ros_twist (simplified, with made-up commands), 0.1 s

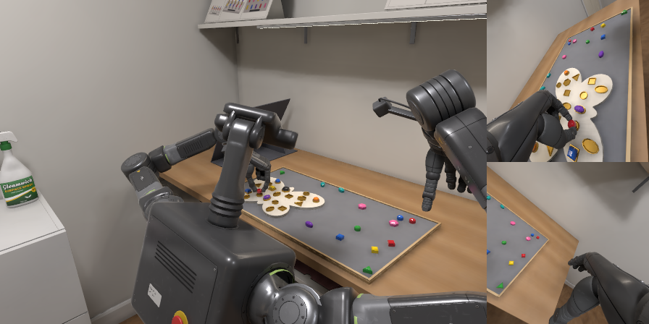R 435 -275 245, 0 0 -100, 100 0 0, 96, tips 15 -12 123, 21 106 124, 4 106 125, -13 107 122, -28 104 102. L 491 308 45, 0 0 -100, -71 71 0, 5, tips 15 -32 124, 16 -60 125, 6 -44 65, -11 -42 58, -22 -41 53. Base. Camera -215 -515 561, 58 73 -36, 77 -63 -6

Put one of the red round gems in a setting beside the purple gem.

right_twist: {linear: {x: 0.000, y: 0.000, z: 0.000}, angular: {x: 0.00, y: 0.00, z: 0.00}}
right_gripper: {position: 0.096}
right_thumb: {thumb_x: 0.000, thumb_y: 0.000, thumb_z: 0.000}
right_index: {index_x: 0.000, index_y: 0.000, index_z: 0.000}
right_middle: {middle_x: 0.000, middle_y: 0.000, middle_z: 0.000}
right_ring: {ring_x: 0.000, ring_y: 0.000, ring_z: 0.000}
right_little: {little_x: 0.000, little_y: 0.000, little_z: 0.000}
left_twist: {linear: {x: -0.003, y: -0.004, z: -0.022}, angular: {x: 0.00, y: 0.00, z: 0.00}}
left_gripper: {position: 0.000}
left_thumb: {thumb_x: 0.000, thumb_y: 0.000, thumb_z: 0.000}
left_index: {index_x: 0.000, index_y: 0.000, index_z: 0.000}
left_middle: {middle_x: 0.000, middle_y: 0.000, middle_z: 0.000}
left_ring: {ring_x: 0.000, ring_y: 0.000, ring_z: 0.000}
left_little: {little_x: 0.000, little_y: 0.000, little_z: 0.000}
cmd_vel: {linear: {x: 0.000, y: 0.000}, angular: {z: 0.00}}
